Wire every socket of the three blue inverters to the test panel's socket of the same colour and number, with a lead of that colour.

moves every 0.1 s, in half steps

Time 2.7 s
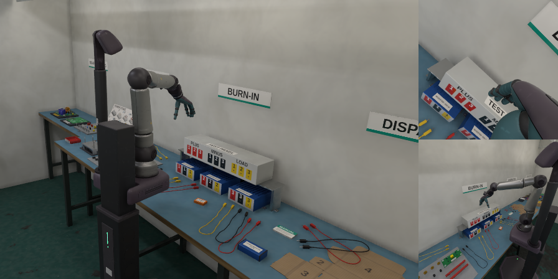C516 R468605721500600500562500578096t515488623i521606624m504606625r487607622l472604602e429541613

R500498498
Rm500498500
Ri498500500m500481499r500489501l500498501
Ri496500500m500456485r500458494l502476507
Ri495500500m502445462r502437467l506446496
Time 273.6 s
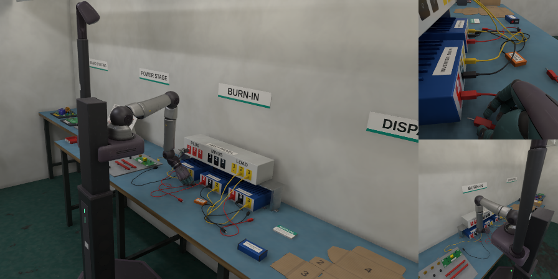C516 R488712722553582519535499406008t516531624i516564625m506544574r490540566l478539560e450584731

Rt499497501
Rt499497501
hold
Rt498497500
Rt499504500i500497500
R502496500
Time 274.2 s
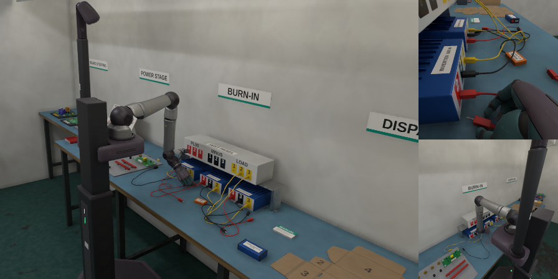C516 R488712722553582520535500406010t516530624i515565625m506544574r490540566l478539560e450584731

Ri500497500
Rt499504500i500497500
R500496498t499504500i500497500
Rt500504500i500496500
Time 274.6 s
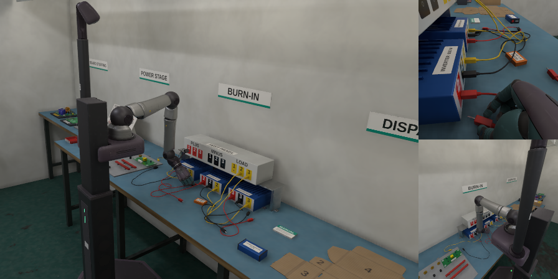C516 R488712722553582520535499406003t515534624i516561625m506544574r490540566l478539560e450584730

R498490498t500505500i500496500
R498476498t501505498i501495498m500500499r500500499
R498462498t501511496i502489496m500500497r500500497l501500497
R499454496t502516494i503484494
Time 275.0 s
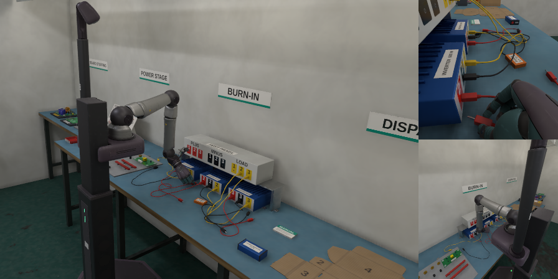C516 R488709722553582520535499406001t515536624i516560625m506544573r490540565l479539559e450581730

R500458498t502516494m500500497r500500497
Rt502516494m500500497r500500497l501500497
R500488498m500500497
Rm500500497r500500497
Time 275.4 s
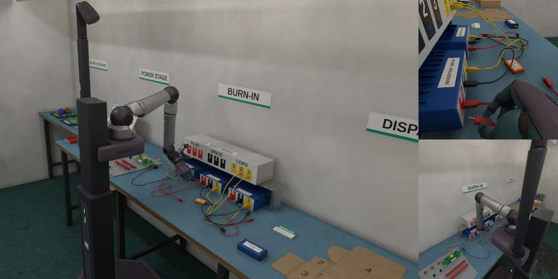C516 R488703722553582520535500406000t515537624i516559625m506544569r490540561l479539555e449576729

Rm500500497r500500497l500500498
hold
R498494498m500500497r500501497l500501498
R492474497
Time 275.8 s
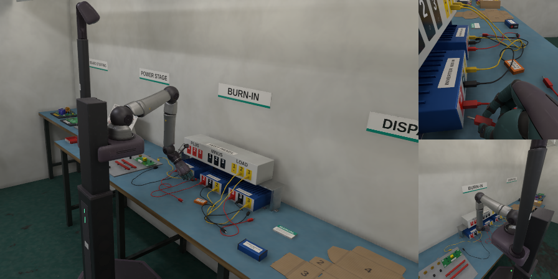C516 R488703722553582520535499406000t515537624i516559625m506544566r491540558l479539553e449576729

R487450496500496500500m500500497l500501499
R476418496500494500500m500501498r499501499l500501499
R466394497500490500500
R455378503500486502500
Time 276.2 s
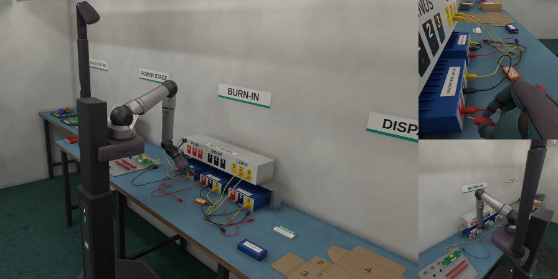C516 R485692722553582521538500407000t515537624i516559625m506545563r490541557l479541552e446565727

R443378511500478502500m500500499r500502499l500501499
R428398531497468504500
R421424552497458506500
R445454576497458506500
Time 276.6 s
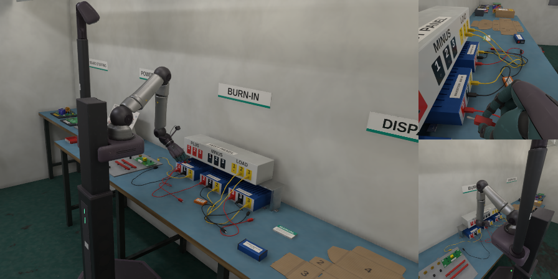C516 R474675726547584528552500415000t515537624i516559625m507545562r490543556l478542551e437547722

R481476590497466506500
R519490584498478502500
R541496570
R545498550500496500500
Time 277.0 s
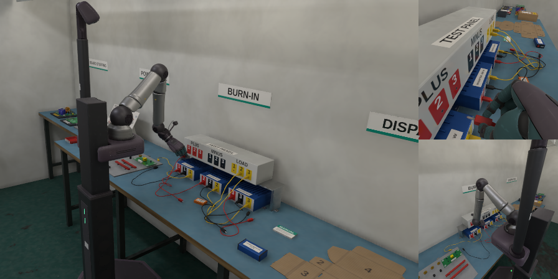C516 R473672741540585534565499424000t515537624i516559625m507545562r490543556l478542551e434545722

R539498535
R523500518
R511500508
hold
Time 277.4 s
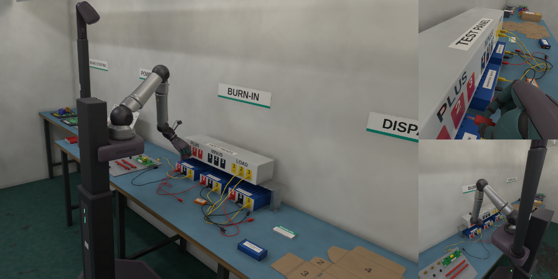C516 R478672746540585534565499424000t515537624i516559625m507545562r490543556l478542551e435546722

R500498498
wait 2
R506498503
R511496508502500502500
R513496510
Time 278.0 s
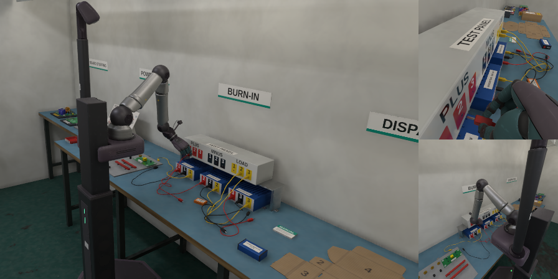C516 R479672746540585534565500424000t515537624i516559625m507545562r490543556l478542551e436546722

R513498508
R509498506
R509500506
R509498506
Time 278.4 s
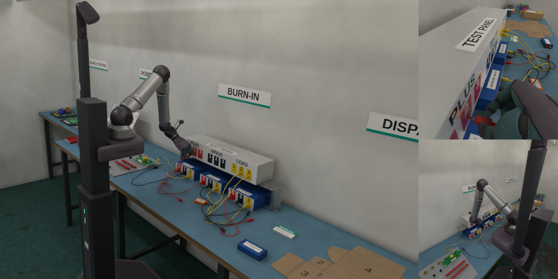C516 R481672748539585534565501424000t515537624i516559625m507545562r490543556l478542551e437546721

R509498506t503515495i502484494
R507498505500500500500
R507498505
R507500505
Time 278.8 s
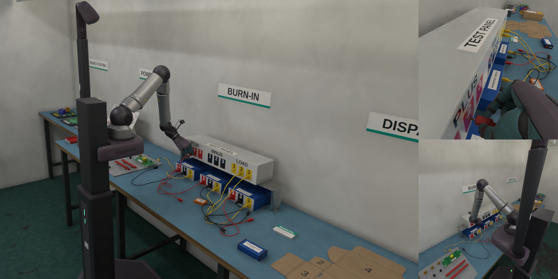C516 R481671749539586534565500424000t514537624i516559625m507545562r490543556l478542551e437547721

hold
hold
hold
Rt507524490i505476489m500500501l500500501
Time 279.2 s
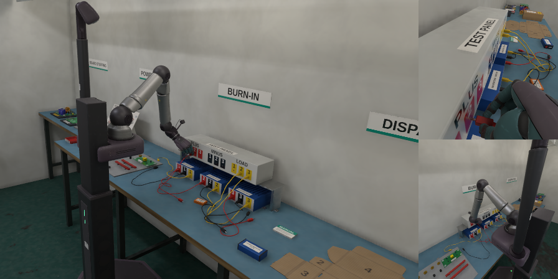C516 R482672749539586534565500424000t513537624i516559625m507545562r490543556l478542551e437547721

R505498505500502500500t508531485i506469484
R507498507
R507498509500504500500t508531484
R507500507500504500500i506469483
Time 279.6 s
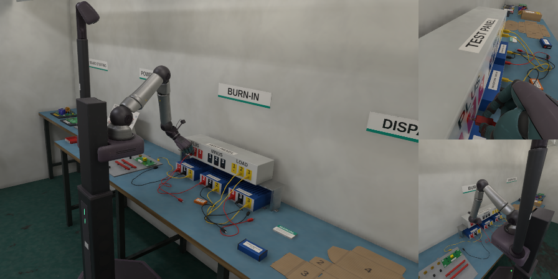C516 R482671749540586533563500423000t514538623i516559625m507545563r490543556l478542551e437547721

R507498509502506498500
R508500511502506498500
R510500514502506498500
R512500516500506500500
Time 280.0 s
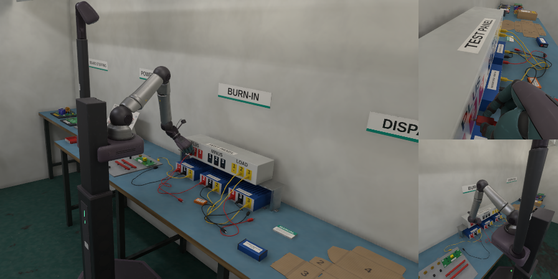C516 R483671750541586531561500420000t512539623i516560625m507545563r490543556l478542551e438548722

R514498516
Rt510529486m500500499l500500499
hold
R510500514502500498500t508529485
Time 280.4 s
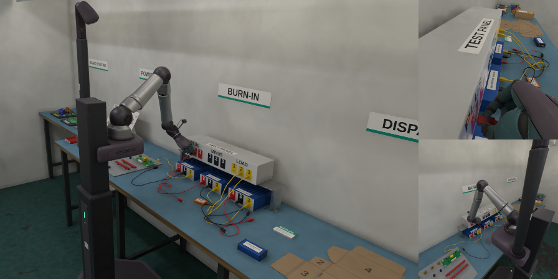C516 R483671750541586530559500419000t511540622i516560625m507545562r490543556l478542551e438548722

hold
hold
hold
R501500504t506515495i503482494
R498500500t501500500i500499500
